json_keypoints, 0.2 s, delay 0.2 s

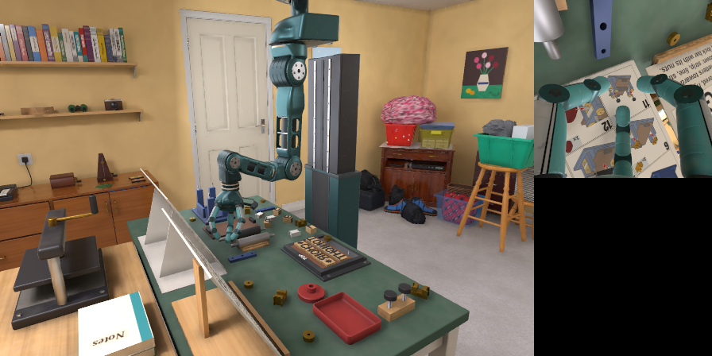R 389 131 85, 34 53 -78, 38 68 63, 37, tips 0 -27 153, 24 14 153, -23 14 153. Base. Camera 695 1041 526, -43 -86 -26, -89 45 -3
{"arm": {"points": [348.5, 67.7, 177.8, 378.4, 111.8, 66.5, 399.9, 150.9, 102.5], "thumb": [0.0, -26.7, 152.7], "index": [23.5, 13.6, 153.0], "middle": [-23.4, 13.5, 152.5]}, "base": [0.0, 0.0, 0.000]}

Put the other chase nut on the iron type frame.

{"arm": {"points": [375.5, 149.8, 185.9, 398.5, 173.0, 66.9, 397.9, 225.2, 90.8], "thumb": [0.0, -26.8, 152.7], "index": [23.7, 13.5, 153.0], "middle": [-23.6, 13.5, 152.5]}, "base": [-0.1, 0.0, 0.000]}
